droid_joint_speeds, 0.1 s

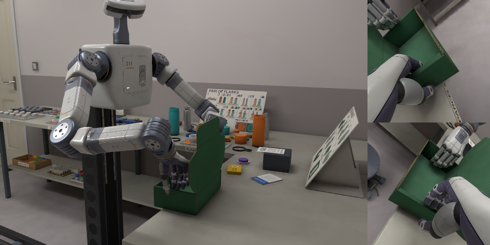R joints 34 39 -21 79 82 -97 -82, 524 -296 885, 1 1 -100, -11 99 1, 30, tips 15 24 124, 21 69 126, 4 69 125, -13 70 122, -27 71 110. L joints 45 20 -66 88 65 -60 -30, 483 -46 826, 0 0 -100, -11 99 0, 3, tips 15 -50 121, 21 -68 124, 4 -68 124, -12 -68 121, -27 -69 109. Torso joints 743. Base. Camera 1060 -1052 1280, -53 82 -20, 84 55 0

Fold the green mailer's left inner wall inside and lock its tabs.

[0.00, 0.00, 0.00, 0.00, 0.00, 0.00, -0.01, 0.62, 0.000, 0.000, 0.000, 0.000, 0.000, 0.000, 0.000, 0.000, 0.000, 0.000, 0.000, 0.000, 0.000, 0.000, 0.000, 0.03, -0.07, -0.09, -0.04, -0.23, -0.08, 0.21, 1.00, 0.000, 0.000, 0.000, 0.000, 0.000, 0.000, 0.000, 0.000, 0.000, 0.000, 0.000, 0.000, 0.000, 0.000, 0.000, 0.000, 0.000, 0.000, 0.00]
